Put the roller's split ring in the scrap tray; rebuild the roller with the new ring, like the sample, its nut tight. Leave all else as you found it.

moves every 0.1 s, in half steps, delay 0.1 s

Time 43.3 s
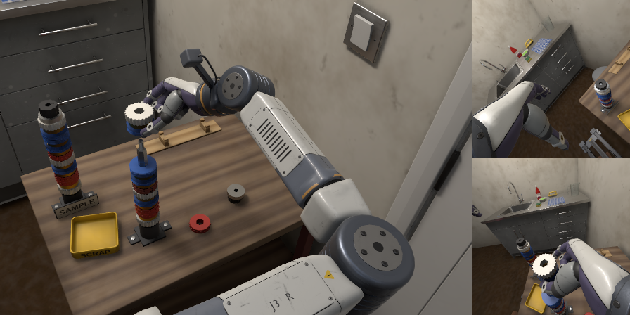C542 R467627414427566480474500597030t515516624i516576626m506545563r490543556l478542551e545610328 L386600403500600500526500403096t515512623i521394624m504394625r487393622l472396602e332584330

R493548575500524500500
R496576559500522500500
R498596547502520499500
R497606539502518499500e483528512
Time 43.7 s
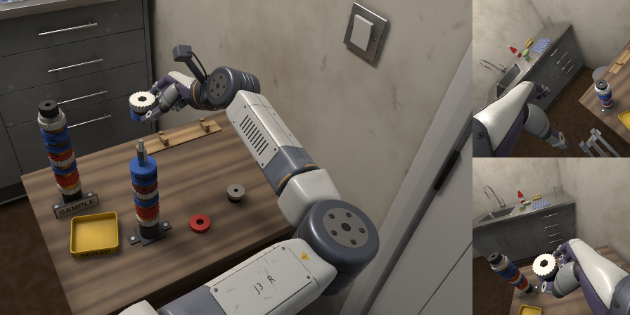C542 R465636431425566493491501600030t515516624i516576626m506545563r490543556l478542551e539614336 L386600403500600500526500403096t515512623i521394624m504394625r487393622l472396602e332584330

R497608539500518500500e478530516
R498606541500518500500e473534518
R497608539500518500500
R497606539502518499500
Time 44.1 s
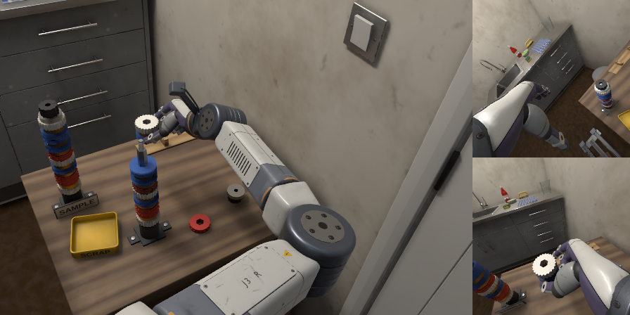C542 R464662441425566504505500600030t515516624i516576626m506545563r490543556l478542551e532624341 L386600403500600500526500403096t515512623i521394624m504394625r487393622l472396602e332584330

R497604539500518500500
R497604539500518500500
R498598535502516499500
R498588524501512497500
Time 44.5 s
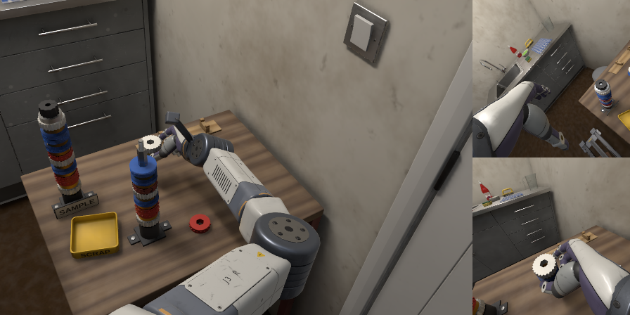C542 R463684450426566513518500598030t515516624i516576626m506545563r490543556l478542551e521635345 L386600403500600500526500403096t515512623i521394624m504394625r487393622l472396602e332584330

R500572513
R499556504500502500500
R500538500
R500522500
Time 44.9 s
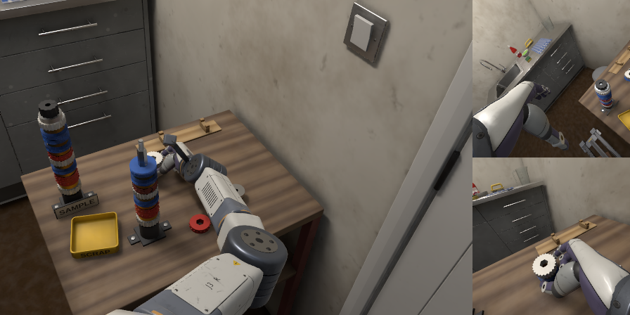C542 R463698453427566516521500598030t515516624i516576626m506545563r490543556l478542551e515642345 L386600403500600500526500403096t515512623i521394624m504394625r487393622l472396602e332584330

R500510500
hold
hold
hold
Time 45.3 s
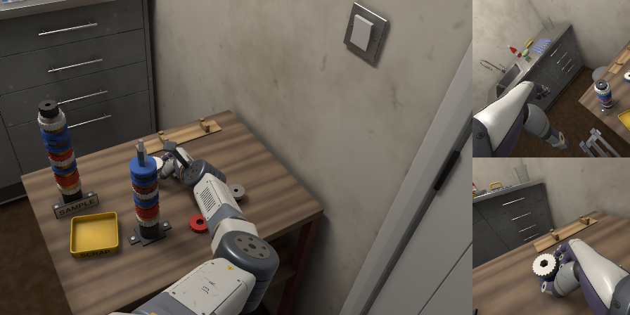C542 R463701453426566516521500598030t515516624i516576626m506545563r490543556l478542551e513645345 L386600403500600500526500403096t515512623i521394624m504394625r487393622l472396602e332584330

hold
hold
hold
Rt502513498i501488498
R502500499t500504500i500496500
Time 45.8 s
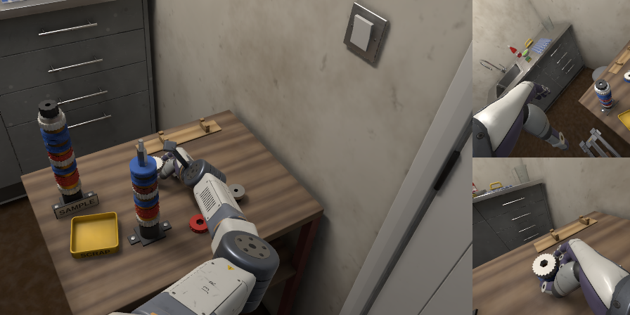C542 R463701453427566516521500598030t515516624i516576626m506545563r490543556l478542551e513645345 L386600403500600500526500403096t515512623i521394624m504394625r487393622l472396602e332584330

R500498500t500499500i500501500
R500496500t500496500i500503500
R506488498t500495500i500505500m500500501
R514480497t500492500i500508500m500499505r500499502l500499501
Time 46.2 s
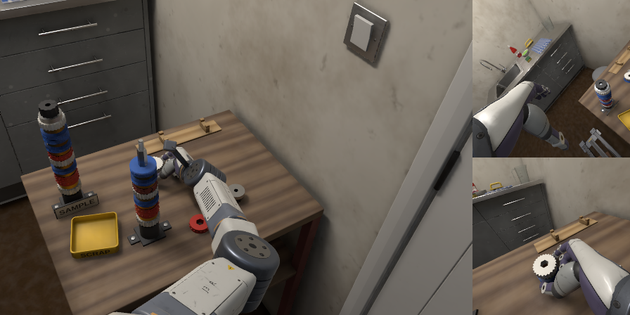C542 R463700453426566516521500598034t515513624i515579626m506545563r490543556l478542551e513645345 L386600403500600500526500403096t515512623i521394624m504394625r487393622l472396602e332584330

R524468496t500495500i500506500m500499506r500498506l501498505e533470497
R529456492t500498500m500500506r500498504l500498504e542464493
R533448486500498500500m500500506r500497504l501498504
R531442474500492500500m500499505r500499505l500499505
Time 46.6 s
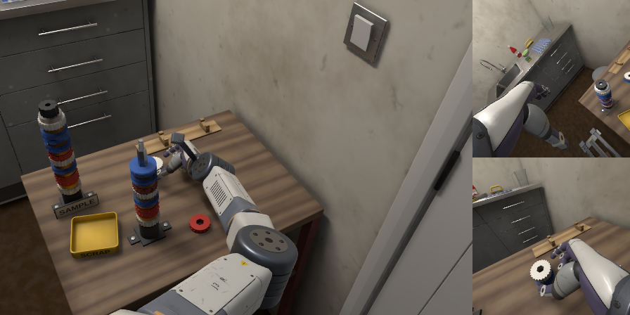C542 R468693451427566516521500598042t515508624i515586626m506545569r490541560l478540555e519639344 L386600403500600500526500403096t515512623i521394624m504394625r487393622l472396602e332584330

R528436458500484500500m500499504
R523434441500476500500
R525434432498472501500r500500502
R529434428498472501500r500500501
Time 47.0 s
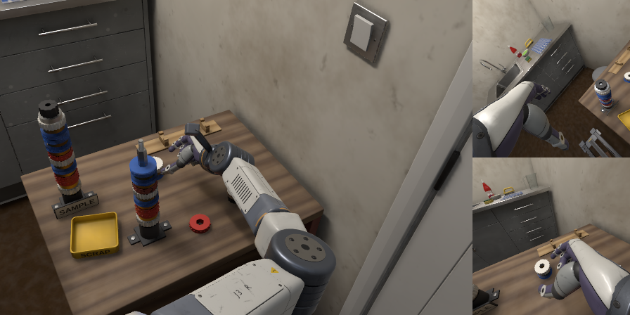C542 R475678439425566505506500600042t515508625i515586626m506543574r490540565l478539559e534631335 L386600403500600500526500403096t515512623i521394624m504394625r487393622l472396602e332584330

R537436425500472500500
R541440426500472500500e549458453
R531436427501472502500
R512434432499470503500
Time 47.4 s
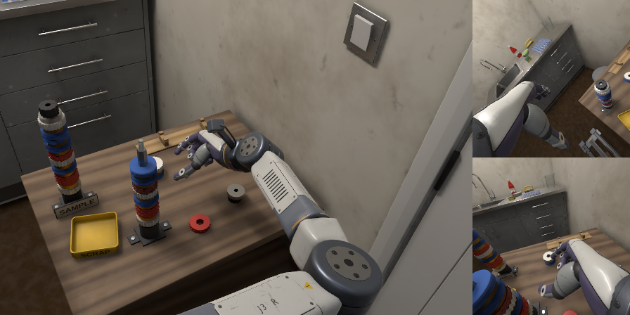C542 R482664423426566491487499599042t515508625i515586626m506543574r490540566l478539559e544622325 L386600403500600500526500403096t515512623i521394624m504394625r487393622l472396602e332584330

R488438436498470501500
R469444443500472500500
R454466455500480500500
R448488468498488501500
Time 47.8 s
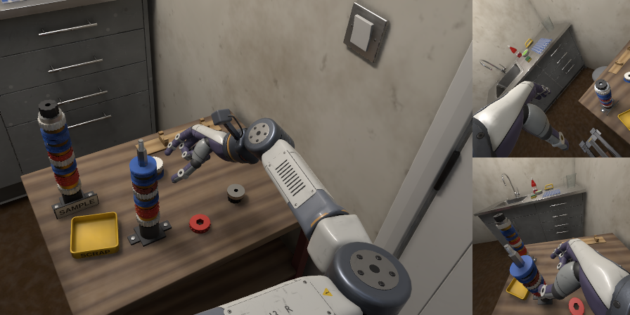C542 R478654411429567478470500595042t515508625i515586626m506543574r490540566l478539559e547618322 L386600403500600500526500403096t515512623i521394624m504394625r487393622l472396602e332584330

R451504477
R460510484
R473508490
R483504495t500505500i500496500
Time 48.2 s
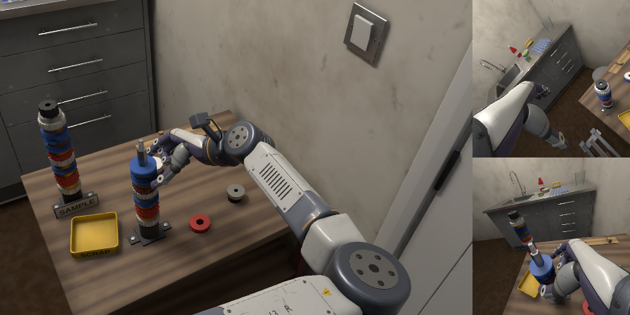C542 R469654407429566475467500594042t515508625i515586626m506544574r490540566l478539559e547618322 L386600403500600500526500403096t515512623i521394624m504394625r487393622l472396602e332584330

R490502497t500511500i500490500
Rt500511500i500490500
R500502500t500510500i500488500
Rt500500499i500497499
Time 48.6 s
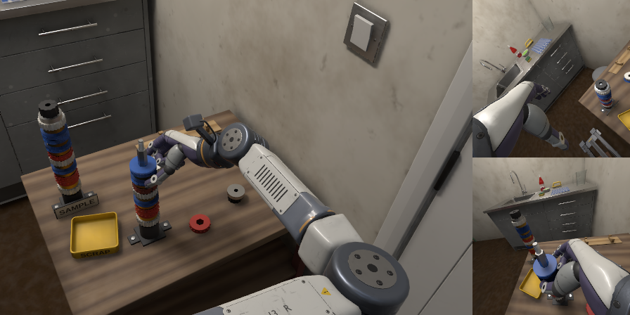C542 R467654406429566475467500594031t515516625i515578626m506543574r490540566l478539559e547618322 L386600403500600500526500403096t515512623i521394624m504394625r487393622l472396602e332584330

Rt501506499i501490498m500500498r500501498l501500499
Rt501514498i502485497m500500497r500500497l501500497
Rt501517497i502483497m500500497
Rt501519497i502482497m500500497r500500497
Rm500500497r500500497l501501497
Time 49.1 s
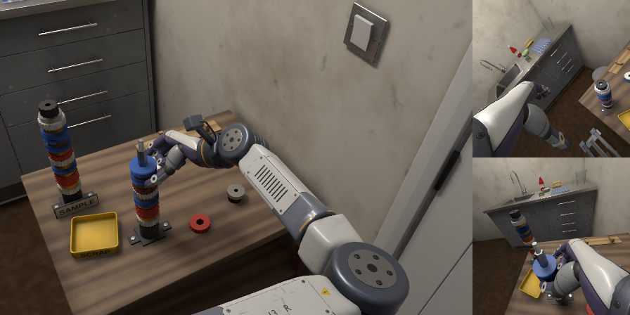C542 R467655406429566475467500594029t515516624i516576625m506544571r490540563l479539557e547618322 L386600403500600500526500403096t515512623i521394624m504394625r487393622l472396602e332584330

Rm500500497
R500502500m500500497r500500497
Rm500500497l500500498
Rm500500497r500501497l500500498
hold
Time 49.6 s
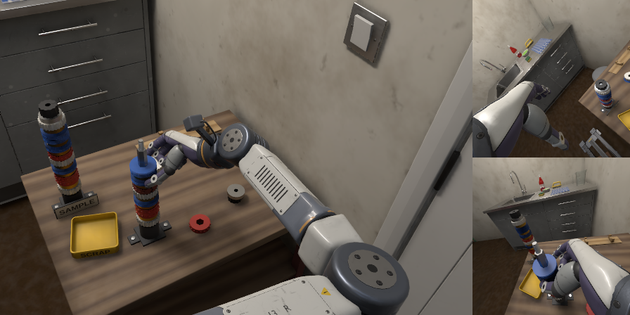C542 R467655406429566475467500594029t515516624i516576626m506544566r490540559l479540553e547618322 L386600403500600500526500403096t515512623i521394624m504394625r487393622l472396602e332584330

R500496500m500501497l500501498
R499486498
R500462500r499501499
R500430500
R500408500l500501499
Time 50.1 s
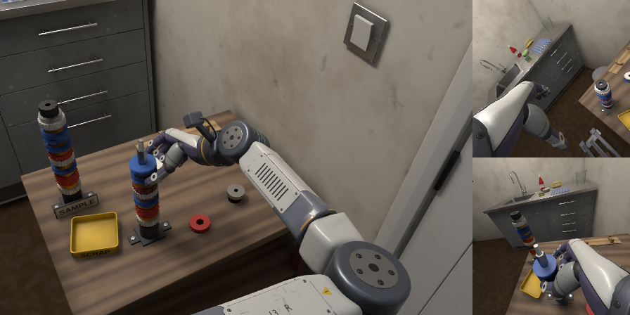C542 R467652406429566475467501594030t514516624i516576626m506545563r490541557l479541551e547618322 L386600403500600500526500403096t515512623i521394624m504394625r487393622l472396602e332584330

R500400500r500501499e503470503
R500414500e501476504
R500434500
R500464500
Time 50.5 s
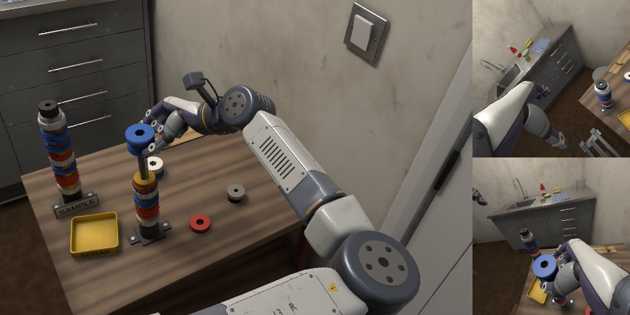C542 R467632406429566475467500594030t514516624i516576626m506545563r490542556l478542551e548612323 L386600403500600500526500403096t515512623i521394624m504394625r487393622l472396602e332584330

R500482500501500502500
hold
hold
R505498515
